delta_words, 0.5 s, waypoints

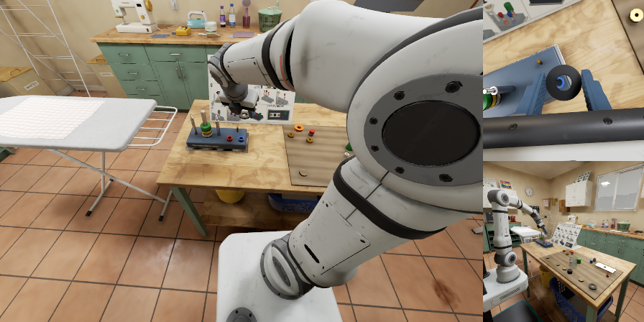R 12 342 506, 20 87 46, 93 -1 -38, 43. Base. Camera 527, 0 77 63, 100 0 0

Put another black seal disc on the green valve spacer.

R left 165 up 21 away 45 ccw 18 close 10 B500500500
